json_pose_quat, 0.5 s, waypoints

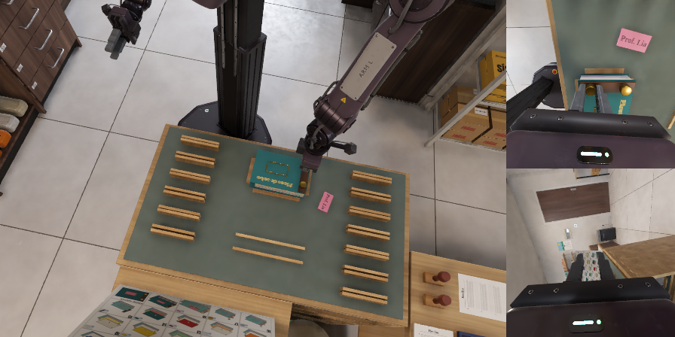R 288 -160 158, 90 41 -14, -15 0 -99, 26. L 144 495 70, 0 0 -100, 92 39 0, 18. Base. Camera 604 609 988, -34 -22 -91, -65 76 6
{"right": {"position": [0.288, -0.160, 0.158], "rotation": [0.561, -0.622, 0.428, -0.340], "gripper": 0.026}, "left": {"position": [0.144, 0.495, 0.070], "rotation": [0.001, 0.550, 0.835, -0.001], "gripper": 0.018}, "base": [0.000, 0.000, 0.000]}

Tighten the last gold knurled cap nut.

{"right": {"rotation": [0.561, -0.621, 0.428, -0.340]}, "left": {"position": [0.145, 0.494, 0.071], "rotation": [0.001, 0.528, 0.849, -0.002], "gripper": 0.030}}
